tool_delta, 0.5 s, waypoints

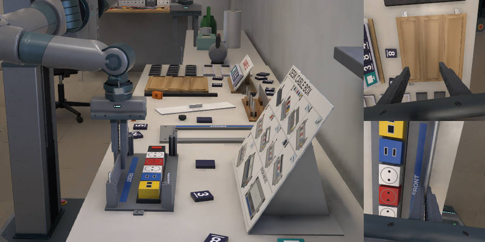R -149 490 1301, 0 100 1, -100 -1 2, 4. L 16 355 2370, 0 100 0, -100 0 -7, 70. Base. Camera 533, 0 28 96, 100 0 0

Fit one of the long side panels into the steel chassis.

R499500513500500500496 L500500500 B500500500
